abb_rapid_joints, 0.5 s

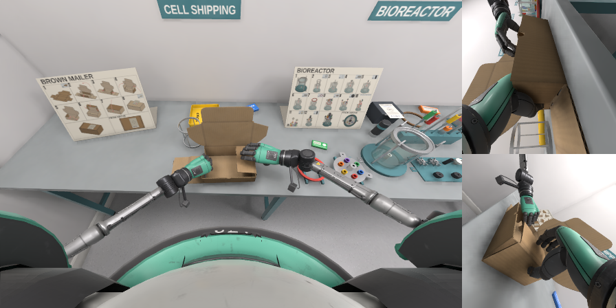R joints 19 45 -49 88 -48 34 55, 439 -81 81, 47 46 -75, -4 86 50, 55, tips 15 10 125, 21 80 126, 4 81 125, -12 76 122, -27 78 109. L joints 3 38 -43 93 -4 3 -21, 456 111 33, 81 -2 -58, -15 96 -24, 0, tips 11 -38 124, 17 -49 125, 6 -45 63, -10 -43 56, -22 -41 51. Torso joints 372. Base. Head 0 54. Camera 81 0 639, 57 0 -82, 0 -100 0
T_ROB_R: MoveAbsJ [18.8,44.9,-49.1,88.4,-47.7,33.7,54.9], vmax, fine, tool0;
T_ROB_R: g_MoveTo 55.5;
T_ROB_R: Set_thumb [15.4,10.0,124.7];
T_ROB_R: Set_index [21.0,80.2,125.6];
T_ROB_R: Set_middle [4.2,80.8,125.0];
T_ROB_R: Set_ring [-12.1,76.1,121.5];
T_ROB_R: Set_little [-27.3,77.7,109.2];
T_ROB_L: MoveAbsJ [3.2,38.4,-43.0,92.6,-4.0,3.0,-20.7], vmax, fine, tool0;
T_ROB_L: g_MoveTo 0.0;
T_ROB_L: Set_thumb [10.5,-38.5,123.6];
T_ROB_L: Set_index [17.1,-48.6,124.8];
T_ROB_L: Set_middle [6.4,-45.4,62.6];
T_ROB_L: Set_ring [-10.1,-42.6,56.0];
T_ROB_L: Set_little [-21.6,-41.3,51.2];
Set_torso [372.4];
Set_base [0.0,0.0,0.0];
Set_head [0.0,54.3];

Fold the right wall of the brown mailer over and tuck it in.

T_ROB_R: MoveAbsJ [19.1,44.3,-49.3,87.8,-47.9,33.8,55.0], vmax, fine, tool0;
T_ROB_R: g_MoveTo 54.2;
T_ROB_R: Set_thumb [15.5,11.5,124.8];
T_ROB_R: Set_index [21.5,79.3,125.6];
T_ROB_R: Set_middle [4.2,81.1,125.1];
T_ROB_R: Set_ring [-12.2,75.9,121.5];
T_ROB_R: Set_little [-27.3,78.0,109.2];
T_ROB_L: MoveAbsJ [0.2,33.7,-38.6,88.2,-7.5,8.0,-25.1], vmax, fine, tool0;
T_ROB_L: g_MoveTo 0.3;
T_ROB_L: Set_thumb [16.3,-55.0,118.3];
T_ROB_L: Set_index [19.6,-34.6,118.7];
T_ROB_L: Set_middle [6.5,-45.1,62.5];
T_ROB_L: Set_ring [-10.5,-42.0,55.8];
T_ROB_L: Set_little [-21.6,-42.3,51.2];
Set_base [0.0,-0.1,0.0];
